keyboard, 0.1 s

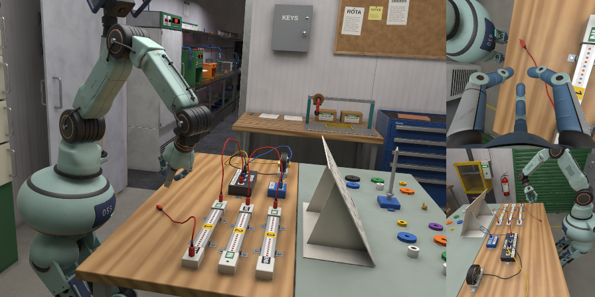R -142 402 1180, -30 81 50, 73 53 -42, 28, tips 0 -22 147, 19 11 146, -19 11 147. Base. Camera 561, 1 25 97, 100 -5 0

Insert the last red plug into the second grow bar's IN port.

> a4 f15 w15 e4 j4 x1
